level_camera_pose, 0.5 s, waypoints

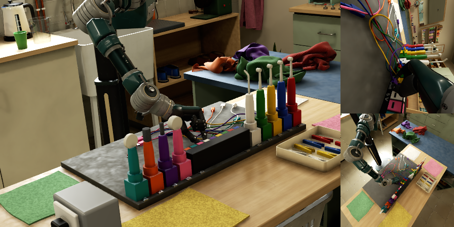R 42 647 1526, 47 79 -38, 71 -10 69, 5, tips 15 32 124, 16 60 125, 7 46 63, -10 43 55, -22 42 50. Base. Camera 710, -3 34 94, 100 8 0
R510662632547579462571490569005t500500500i500500500m500500500r500500500l500500500 B500500500

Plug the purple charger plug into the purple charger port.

R511662631547579462571490569000t502512496i502488496l501500500
